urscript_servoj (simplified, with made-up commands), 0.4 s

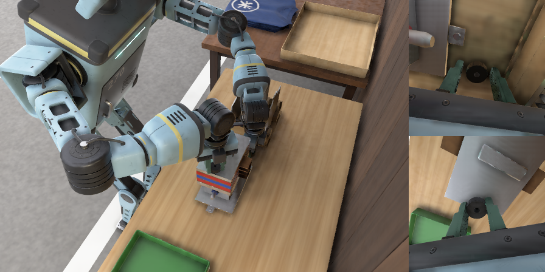R joints 122 39 -102 101 -84 83 -67, 504 -190 188, 0 -1 -100, 79 62 -1, 30. L joints 104 7 -109 66 -90 68 -121, 552 32 14, 1 0 -100, 1 100 0, 46. Torso joints 440. Base. Camera 714 -720 1005, -27 59 -77, 92 39 -2
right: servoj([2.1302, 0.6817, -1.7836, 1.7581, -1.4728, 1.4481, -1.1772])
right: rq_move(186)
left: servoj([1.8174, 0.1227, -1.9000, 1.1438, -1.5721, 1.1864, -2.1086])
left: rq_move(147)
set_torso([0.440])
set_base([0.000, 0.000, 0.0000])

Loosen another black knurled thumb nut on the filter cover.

right: servoj([2.1160, 0.6824, -1.7583, 1.7503, -1.4721, 1.4682, -2.1037])
right: rq_move(200)
left: servoj([1.8215, 0.1242, -1.8993, 1.1479, -1.5720, 1.1877, -2.1065])
set_torso([0.439])
set_base([0.000, 0.000, -0.0003])
